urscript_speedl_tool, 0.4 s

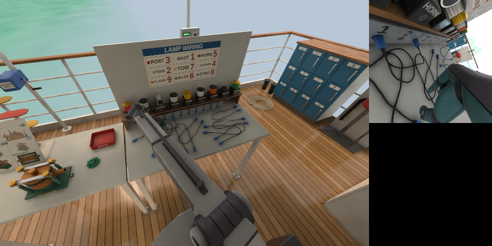R -169 724 660, 23 93 -27, 78 -1 63, 14, tips 14 24 122, 15 71 123, 6 36 86, -8 32 78, -18 32 70. Base. Camera 836, 0 71 71, 100 0 0

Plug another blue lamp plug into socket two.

speedl(in_tool([-0.117, -0.039, 0.073, -0.19, -0.82, -0.28]), a=5)
rq_move(217)
set_thumb([0.000, 0.000, 0.000])
set_index([0.000, 0.000, 0.000])
set_middle([0.000, 0.000, 0.000])
set_ring([0.000, 0.000, 0.000])
set_little([0.000, 0.000, 0.000])
set_base([0.000, 0.000, 0.000])
